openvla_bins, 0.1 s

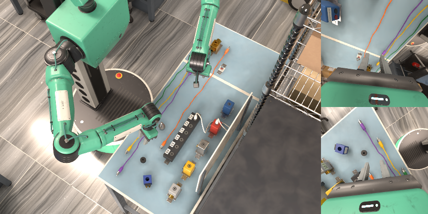R -80 147 1757, -19 57 80, -55 -73 40, 32. L 191 -159 1861, 13 20 97, -94 -27 18, 32. Base. Camera 1759, -3 -44 -90

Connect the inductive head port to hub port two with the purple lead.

118 138 127 120 116 124 84 125 123 137 139 135 130 85 128 128 128
